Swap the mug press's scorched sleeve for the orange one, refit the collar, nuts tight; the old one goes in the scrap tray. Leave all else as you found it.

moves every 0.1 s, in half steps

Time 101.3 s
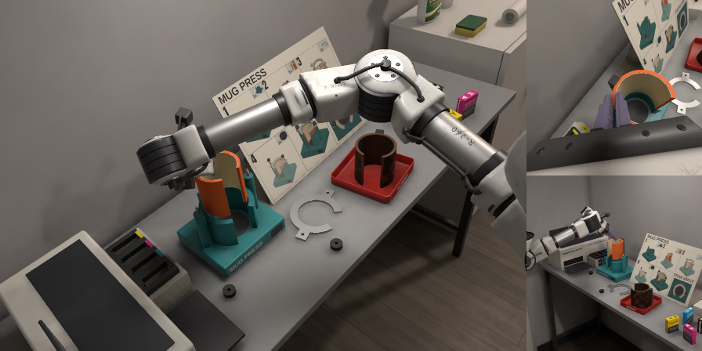C542 R449652424497570572600501502007e538601404

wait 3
R502504499501500502500
R502512499
R502516499
R499514498
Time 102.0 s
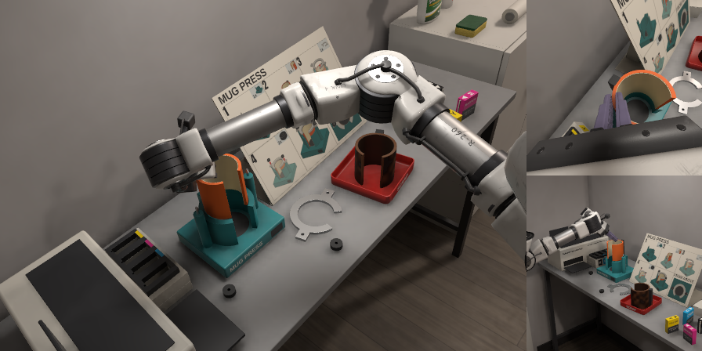C542 R449654424497569572600502502007e539602404

R499508498
hold
hold
hold
R500516500
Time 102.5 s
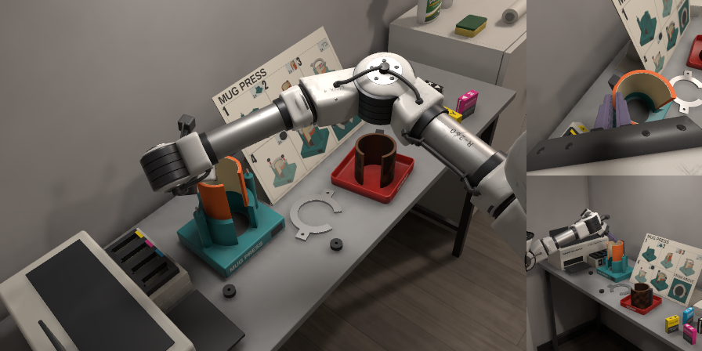C542 R449656424497569572600502502007e538603404

R500536500
R497554499
R499558498
R499552498
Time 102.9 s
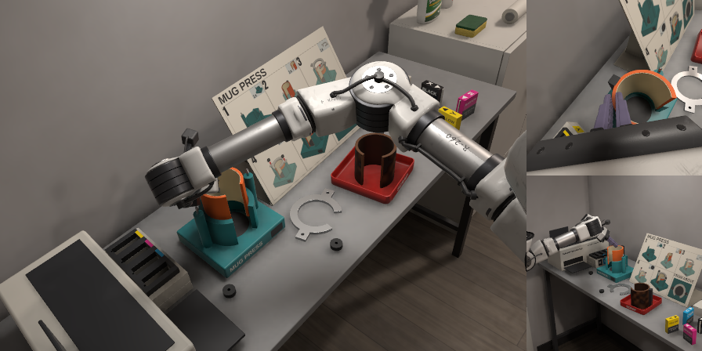C542 R449665424497569572600502502007e537608405

R499540498
R499528498
R499522498
R499512498
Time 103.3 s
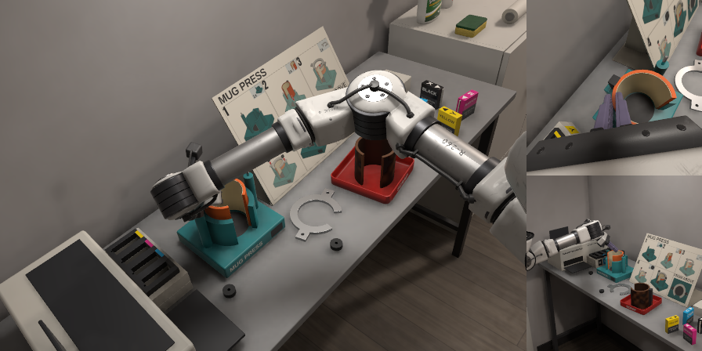C542 R449672424497569572600502502007e536611405

hold
hold
R499506498
R499510498
hold
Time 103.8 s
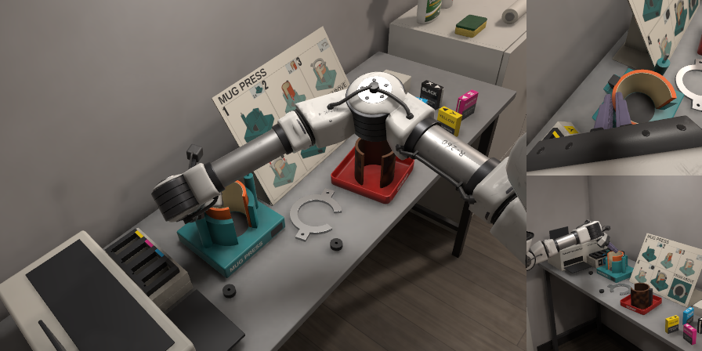C542 R449672424497569572600503502007e536612405

hold
R499512498498500501517
hold
hold
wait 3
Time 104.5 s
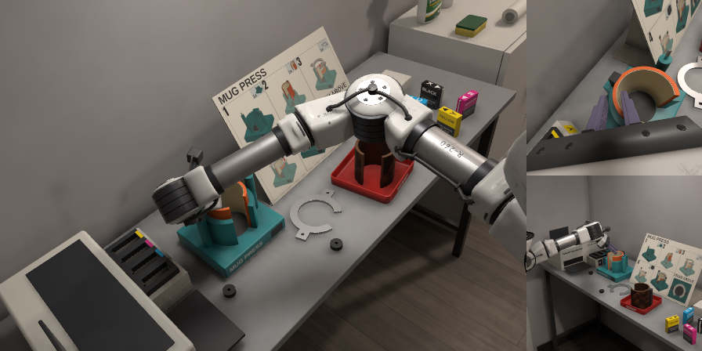C542 R449674424497569572600503502024e536612405

R500486500
R500466500
R514450500499494498534
R540448500496486498500
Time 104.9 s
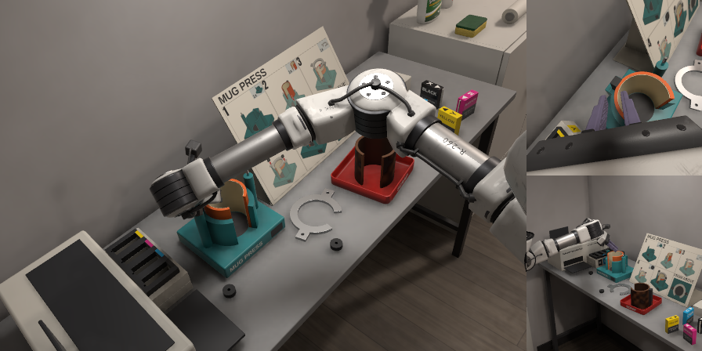C542 R450668424496570572600503503024e538609406

R572460501493476497500
R595480500490466495500
R612494499490460495500
R618500498491458497500
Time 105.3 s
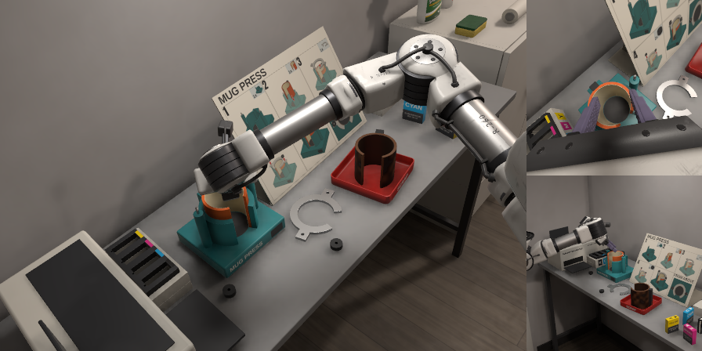C542 R467663424483574566597501524058e561601415

R619500497492458498500
R619500497494456499500
R615512497498454501500
R607534495501450502500
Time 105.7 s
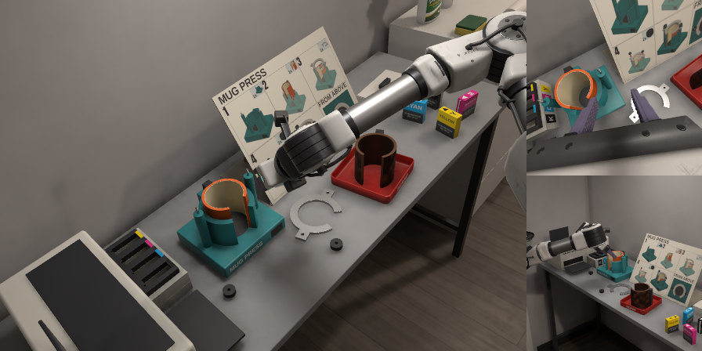C542 R491663424464575556585501552058e596599418

R583564496502450503500
R553592494503452505500e607562486
R525610494506456506500e575580494
R507616493507462507500e542590499
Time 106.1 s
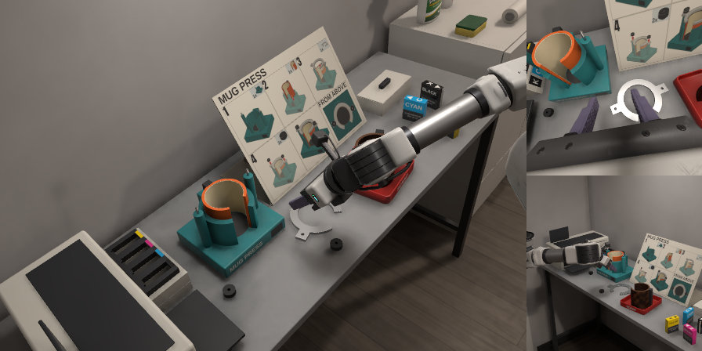C542 R503679423446572543563501578058e620610416

R500602496507470507500e526582500
R498574497506480506500
R499544498504488502500
hold
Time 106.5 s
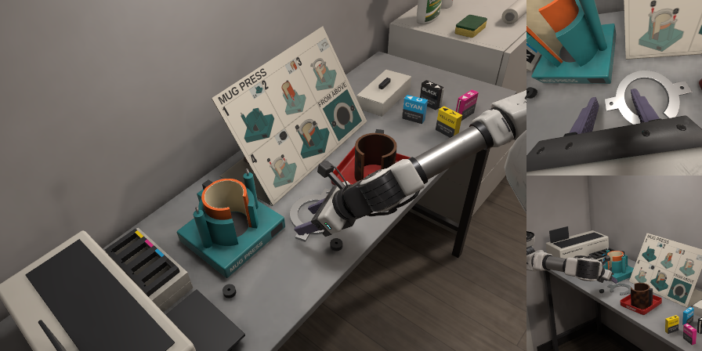C542 R502695422437568537550500587058e624624415

R501504502
hold
R500502500
hold
hold
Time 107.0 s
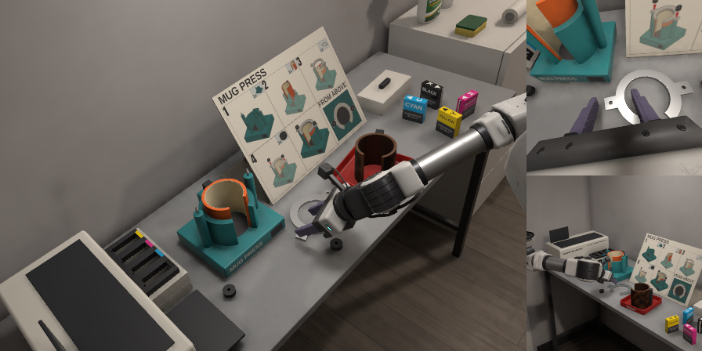C542 R502696422436568536550500587058e624624415

hold
R494514502
R489530502500498500500
R485538503
R487534501e489530505
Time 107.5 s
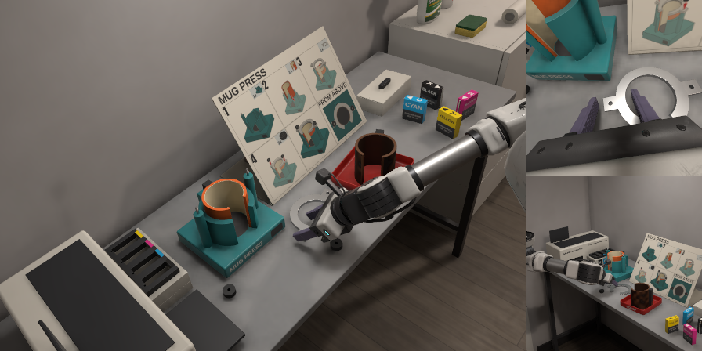C542 R501701422436568536549500587058e622629416

R491522501e491518504
Re494506502
hold
R500500500500500500460
R500500500500500500460
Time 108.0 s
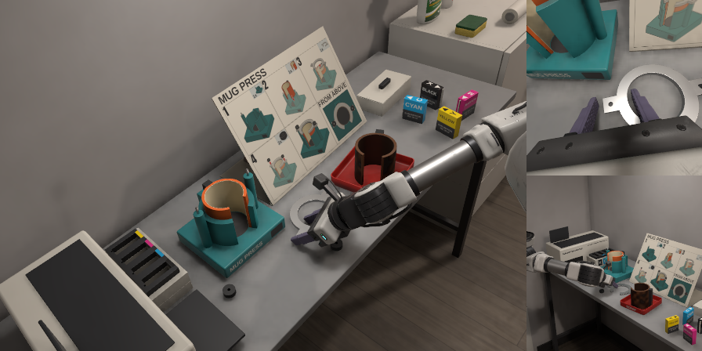C542 R500703422436568536549500587058e621631416

R500500500500500500460
hold
R498500501500500500460
R500500500501500502490
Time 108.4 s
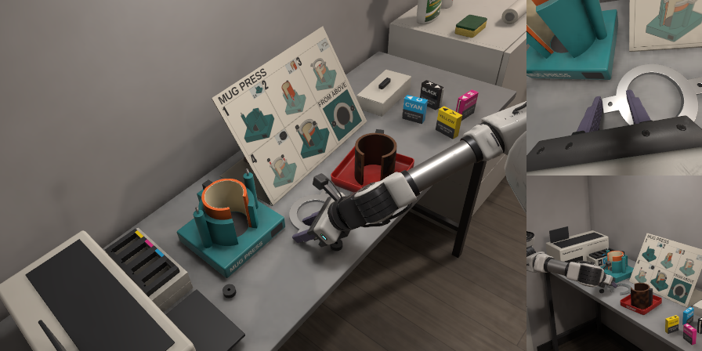C542 R500703422436568536549500587042e621631417

R500500500501500502490
R500500500500500500490
hold
hold
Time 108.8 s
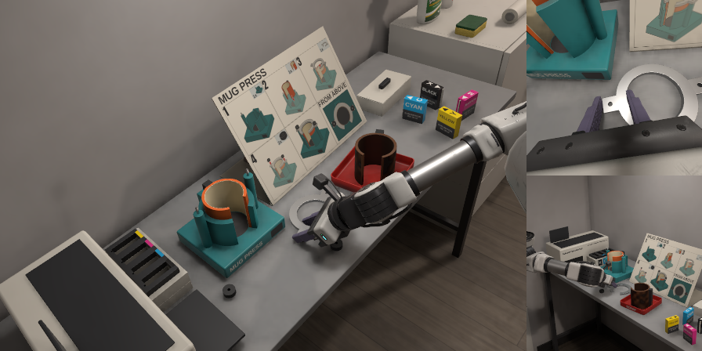C542 R499703422436568536549500587042e621631416

hold
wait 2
R500480500
R500454500500502500500e501462502
R501420502500506500500
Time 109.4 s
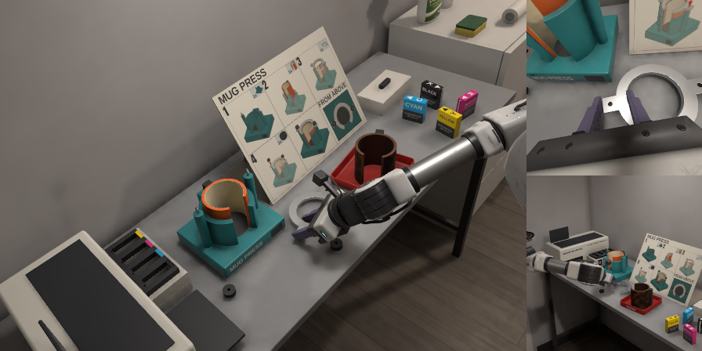C542 R500699423436568536549500587042e621628416

R501394502500510500500e498414497
R499380503500512500500e497402492
R498378501502512499500e494400487
R487384494502512499500e481412489
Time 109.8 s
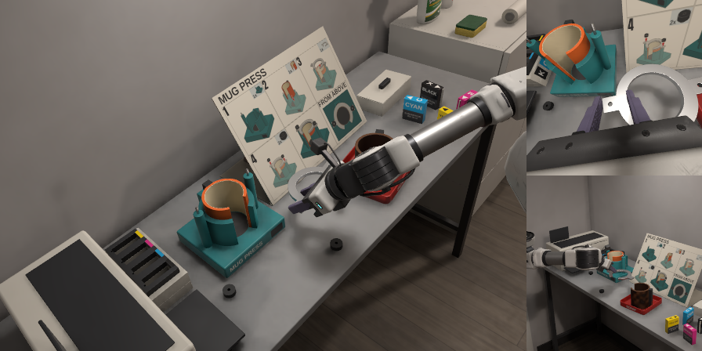C542 R500677423439568541556500583042e621610415

R470392483501512502500e464420492
R442426461501512502500e424452511
R418464446503512501500e385480524
R401490435502512499500e358502530
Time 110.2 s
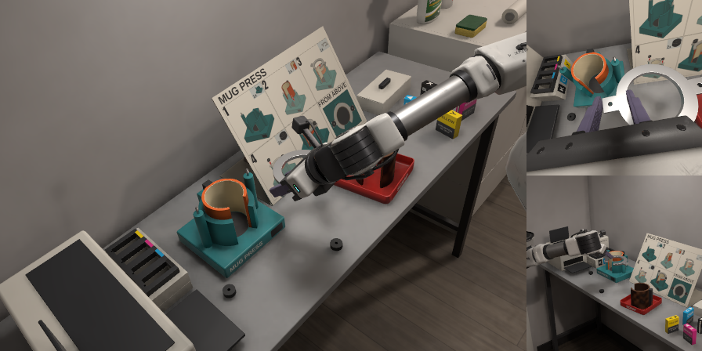C542 R490661416443568546563500578042e607599416

R398496435501510502500e352504517
R402498433501510502500e357504507
R409498437501508502500e364504492
R428500451503506501500
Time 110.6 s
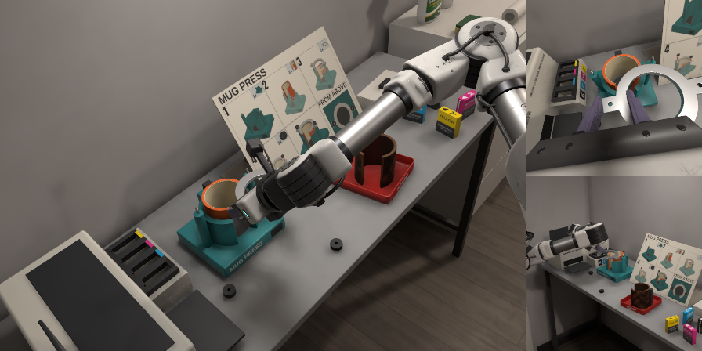C542 R470661403446568550568501573042e578600418

R452500469503504501500
R477500484
R491498494
R499498498500500500500
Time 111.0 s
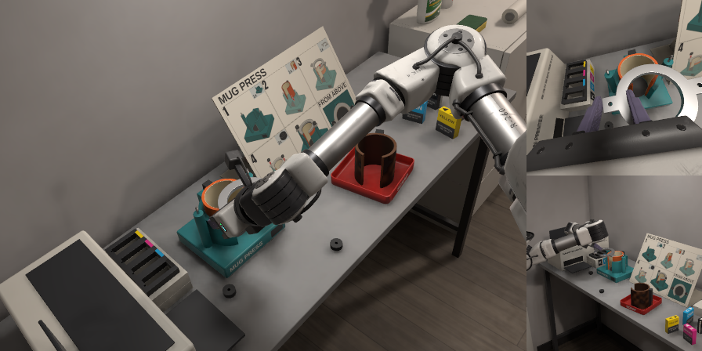C542 R463661398446567552570500572042e568601417

hold
hold
hold
hold
R481498519
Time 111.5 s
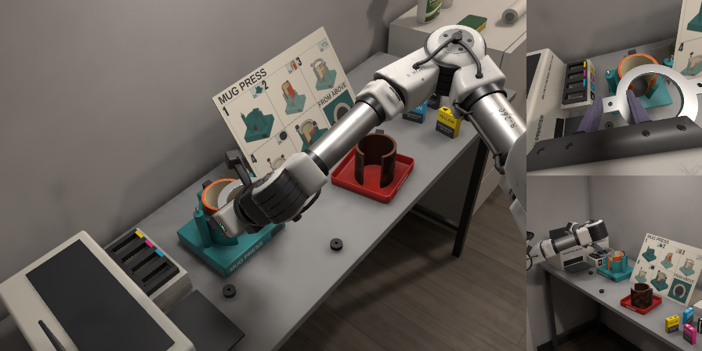C542 R463661398446567551570500572042e568601417

R460498538501502497500
R438498559502504496500
R429498567e461508492
R445506555503502498500e467510493
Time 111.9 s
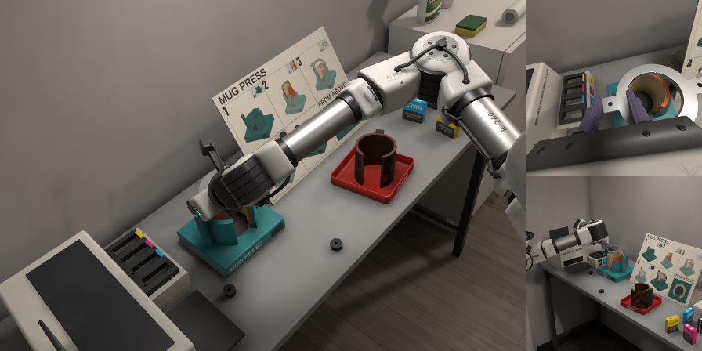C542 R451661410449568553571498570042e563602416

R467514533e479512497
R487514513e490510499
hold
R500500500
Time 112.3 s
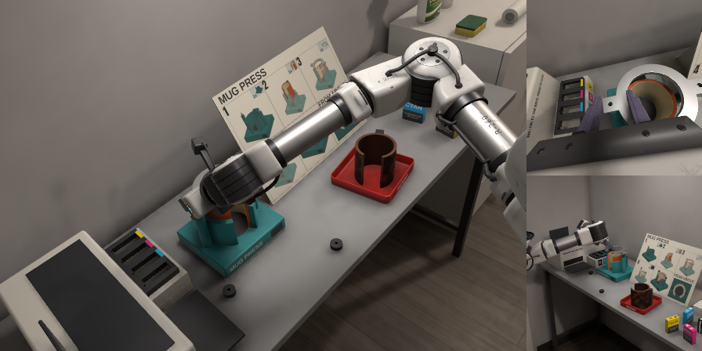C542 R448663413449568553571498570042e560604416

hold
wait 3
R500502500
R500504500499500498500
R500506500
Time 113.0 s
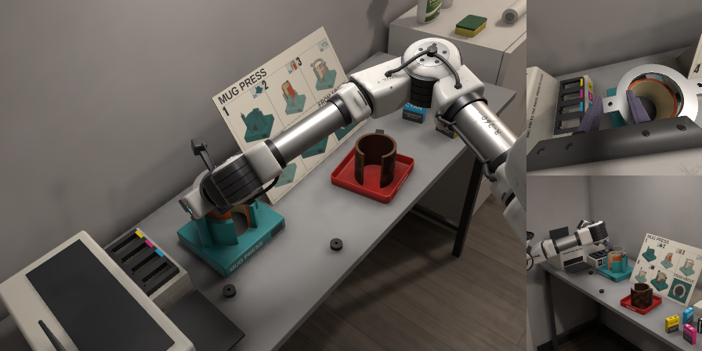C542 R448664413450568553571498570042e560605416

R500508500
R500510500
R500510500
R500506500
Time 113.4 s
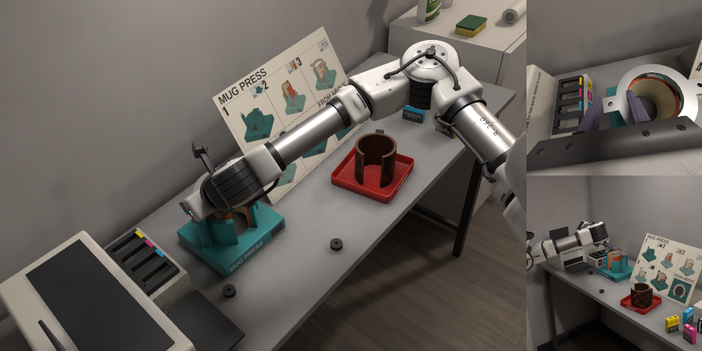C542 R448665413450568553571498570042e559606416

hold
hold
hold
R500506500
R500512500
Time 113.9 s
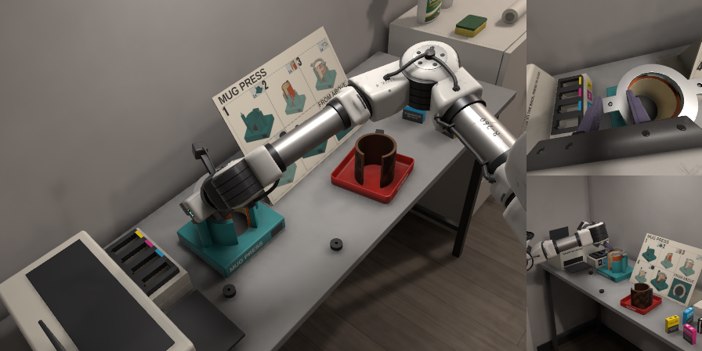C542 R448667413450568553571498570042e559606416

R500516500499500503500
R500514500499500503515
R500510500498500501500
hold
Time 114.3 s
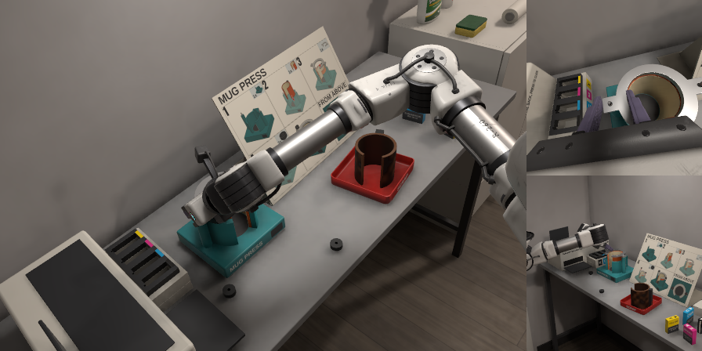C542 R448668413449568552571499570042e560608416

hold
hold
hold
hold
hold
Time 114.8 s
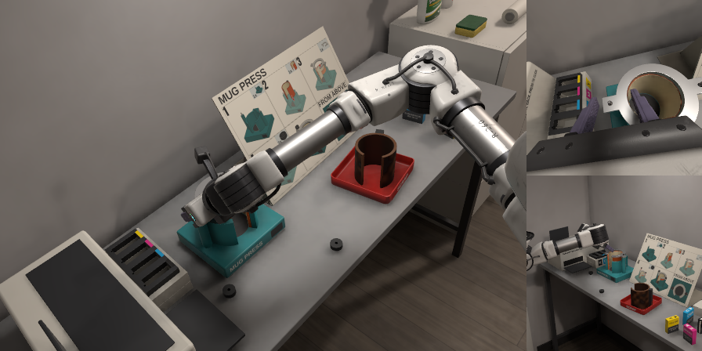C542 R448669413449568552571499570057e559608416

R500476500
R502452499501498497487
R506442484504482481500
R513454468507464460500
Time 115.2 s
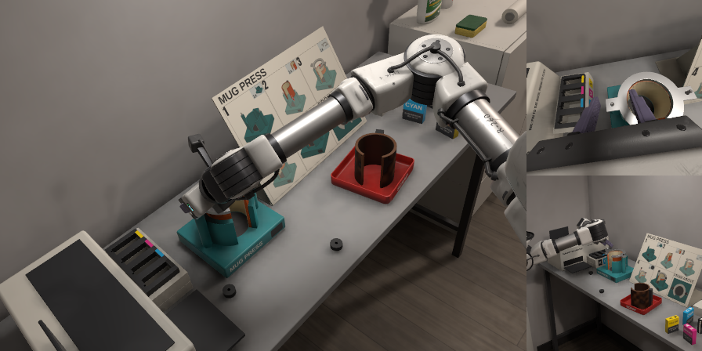C542 R449661411451571550565492576045e560603415

R517474453510448446500e492470488
R522492445509438440500e487488491
R524506444506432439500
R524506444504428443500
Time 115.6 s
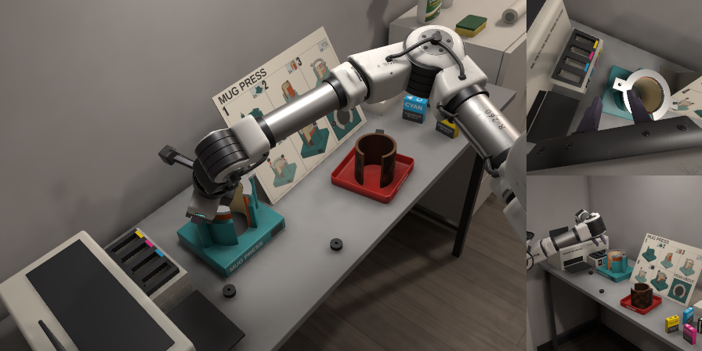C542 R453659400465586536519469593044e558598413

R522508443499426446500
R522514445495424448500
R521528448493422452500
R522546453489420457500
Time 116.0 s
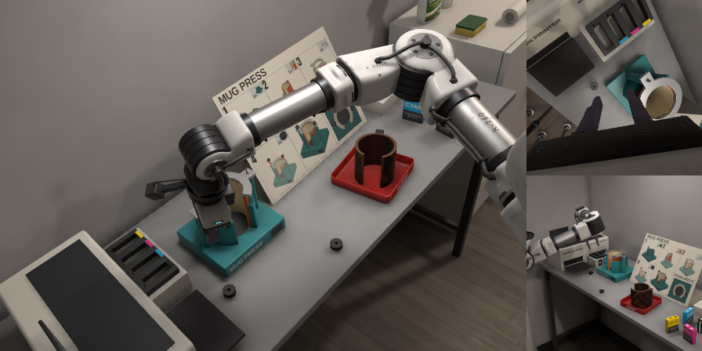C542 R458663389482596519459475588044e554598411

R519574459486422464500
R515600469485430469500
R510618482486442475500
R506620491489456483500
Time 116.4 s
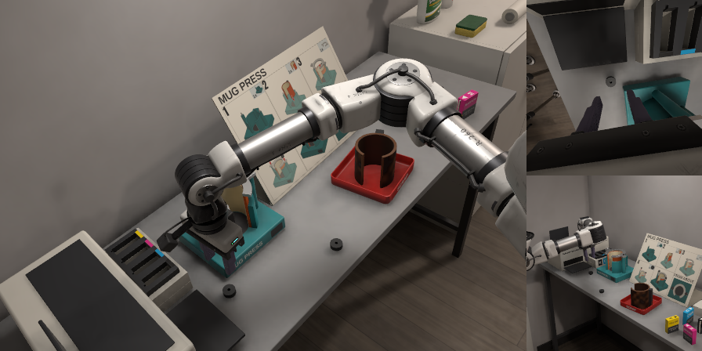C542 R460683384497600504421495561044e548610412

R503598498492470491500
R503566498494480494500
R502532499496490498500
R500512500
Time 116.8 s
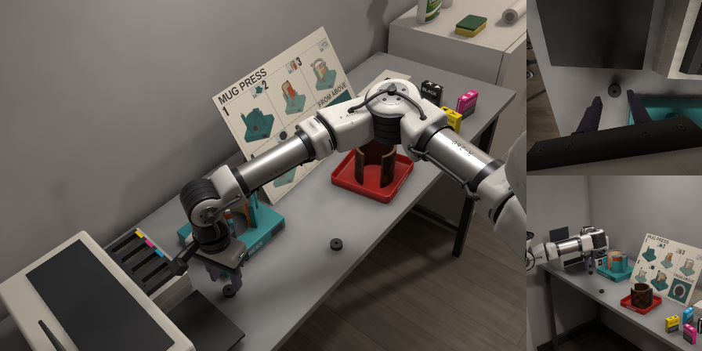C542 R461695383500600500414500550044e545620412

R498502501500500500500
hold
R500500500
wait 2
R500512500
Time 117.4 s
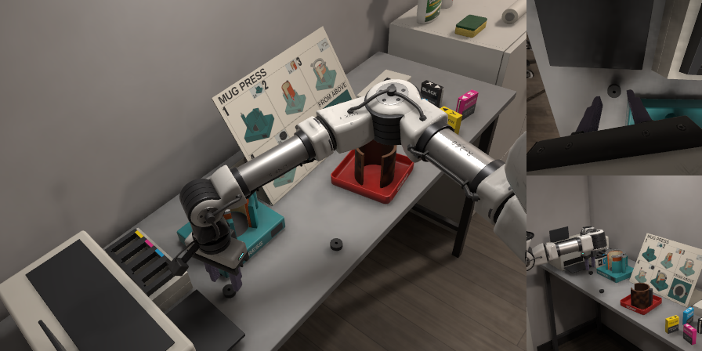C542 R461696383500600500414500550044e545620412

R500526500
R503536501
R501536502
R500534500
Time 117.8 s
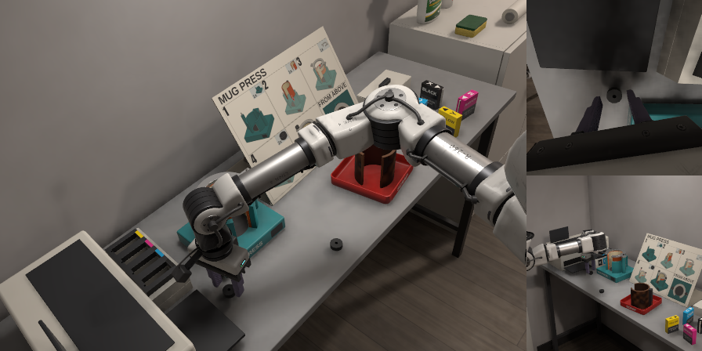C542 R461702384500600500414500551044e545623412

R500528500
R500516500
R500506500
hold
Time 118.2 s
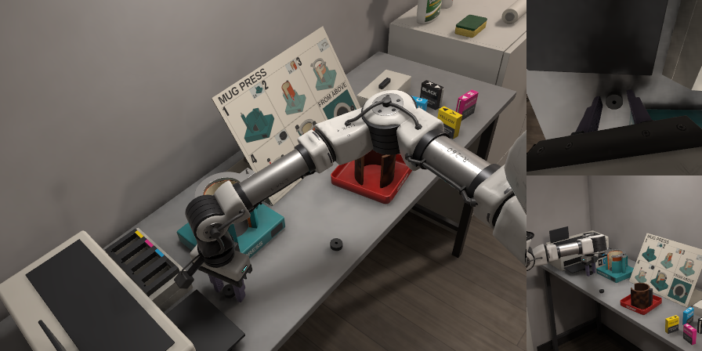C542 R461706384500600500414500551044e545625412

R500500500500500500460
R500500500500500500460
R500500500500500500460
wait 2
R500500500500500500466
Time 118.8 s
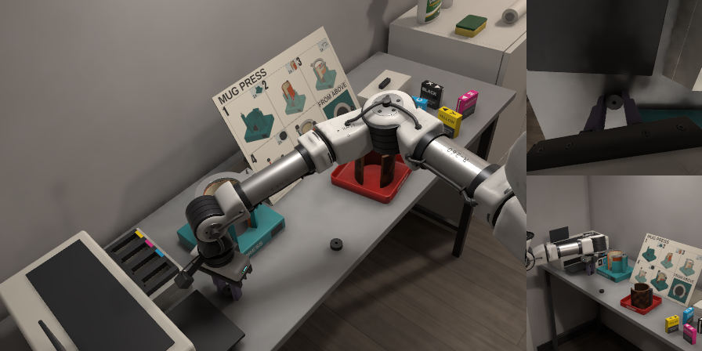C542 R461706384500600500414500551027e545625412

hold
hold
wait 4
R500476500500486500500
R500450500500470500500
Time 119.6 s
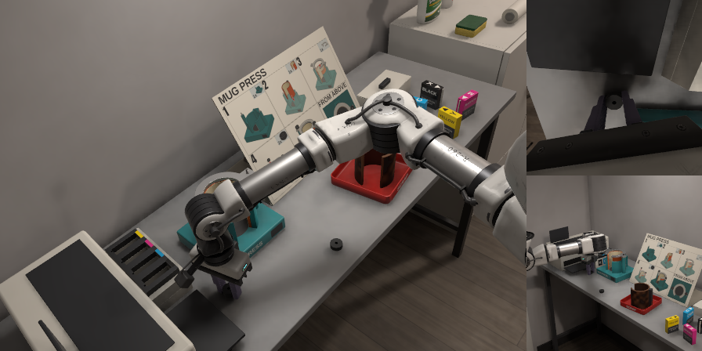C542 R461703384500600500411500545027e545624412

R500414500500452500500
R500392500499440498500
R500374500499432498500
R498374504499426498500
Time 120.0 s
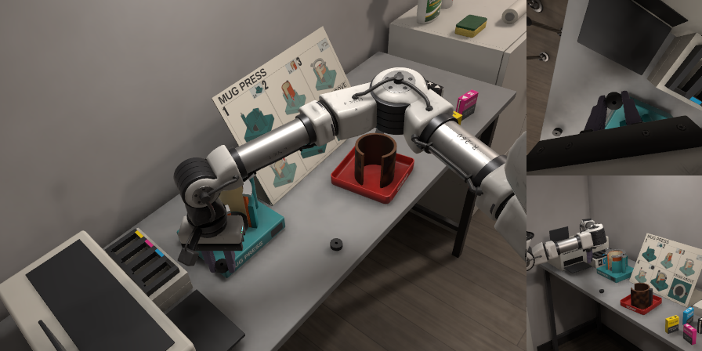C542 R461681384500600500400500504027e547614412

R492380517499414498500
R481394536499404498500
R468426561499396498500
R459458584500394500500
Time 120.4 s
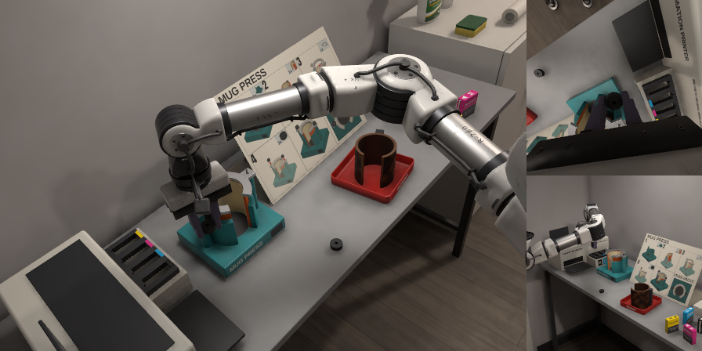C542 R457662392500600500419500441027e546607410

R455484596500396500500
R455498596500404500500
R466514569502432499500
R482528538503462501500
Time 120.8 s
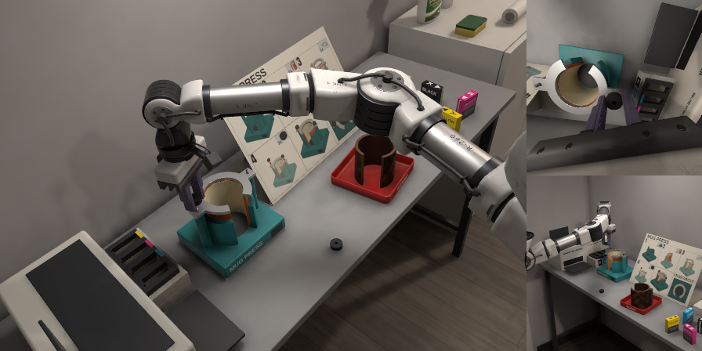C542 R449662409501600499464500407027e539611407

R493524514503484501500
R497512507
hold
R500502500
hold
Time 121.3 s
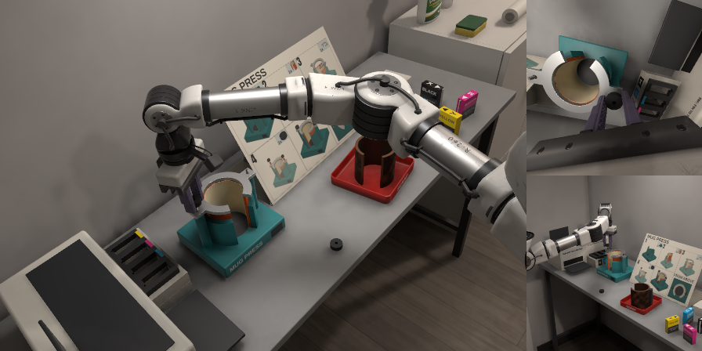C542 R448665410500600500468500405027e539612407

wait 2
R502502499
R501506497
R502508499
R500508500
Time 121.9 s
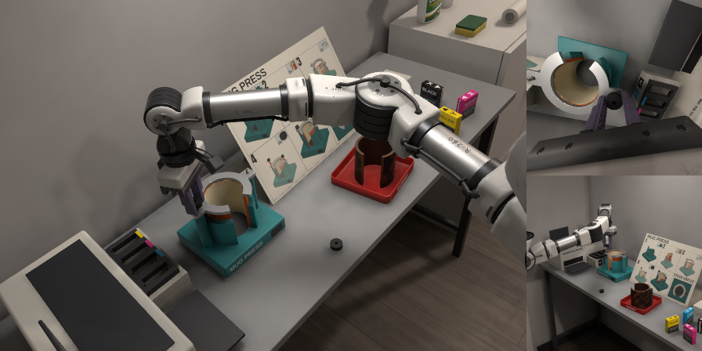C542 R449666409500600500468500405027e539613407

R500510500
R500514500
R500516500
hold
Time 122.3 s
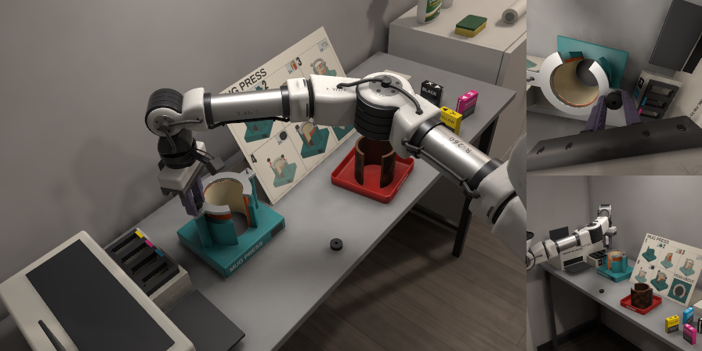C542 R449666410500600501468501405027e539613408

hold
R500510500
R500504500
R500498500
R500494500
hold
